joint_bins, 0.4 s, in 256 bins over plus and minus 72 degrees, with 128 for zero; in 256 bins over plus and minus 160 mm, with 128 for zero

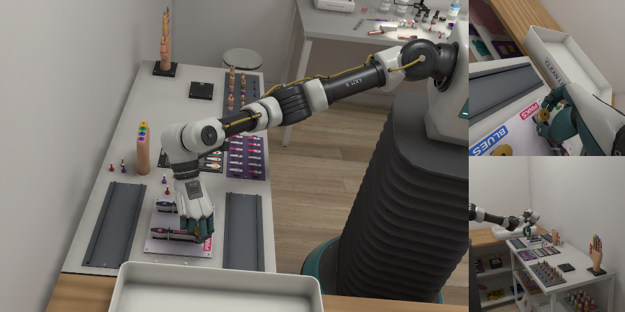R joints 37 58 55 82 -84 -68, 457 -608 50, 1 0 -100, 78 62 0, 30, tips 15 24 124, 24 69 126, 7 69 125, -10 40 66, -22 39 60. Torso joints 264. Base. Camera 1151 -446 854, -77 -11 -63, -23 97 11

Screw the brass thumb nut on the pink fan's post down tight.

131 127 125 127 125 124 81 128 128 128 128 128 128 128 128 128 128 128 128 128 128 128 128 128 128 128
